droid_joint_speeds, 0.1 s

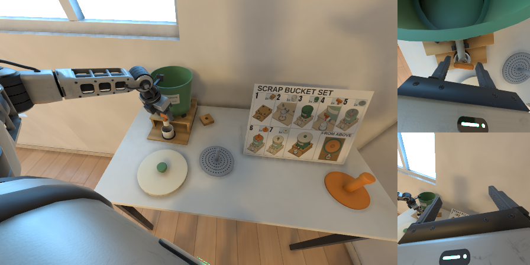R joints 82 54 -14 126 -100 77 7, 390 -180 683, 81 58 -7, 55 -72 43, 110. L joints 66 68 -83 94 -107 59 23, 485 378 136, 29 -3 -96, -11 -99 0, 59. Torso joints 470. Base. Head 26 49. Camera 110 34 580, 59 29 -75, 44 -90 0

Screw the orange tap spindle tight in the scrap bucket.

[0.00, 0.00, 0.01, 0.00, 0.00, 0.00, 0.00, 0.00, -0.01, 0.02, 0.00, 0.08, -0.13, 0.01, 0.27, 0.46, 0.000, 0.000, 0.000, 0.00, 0.00, 0.00]
